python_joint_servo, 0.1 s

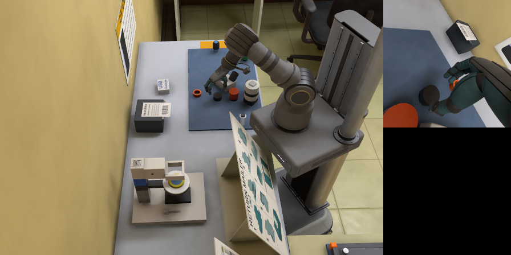R joints 33 48 -58 124 -87 -73 36, 189 -325 62, 1 0 -100, 100 -9 1, 52, tips 12 7 105, 18 72 106, 3 72 105. Torso joints 573. Base. Camera 792 702 1225, -27 -59 -76, -89 45 -3
arm.servo_j([0.569, 0.839, -1.013, 2.167, -1.525, -1.269, 0.634])
arm.gripper.move(0.052)
arm.move_thumb(0.012, 0.007, 0.105)
arm.move_index(0.018, 0.072, 0.106)
arm.move_middle(0.003, 0.072, 0.105)
torso.move(0.573)
base.move(0.000, 0.000, 0.000)

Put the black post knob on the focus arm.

arm.servo_j([0.582, 0.857, -0.995, 2.165, -1.505, -1.263, 0.616])
arm.gripper.move(0.053)
arm.move_index(0.018, 0.073, 0.106)
arm.move_middle(0.003, 0.072, 0.106)
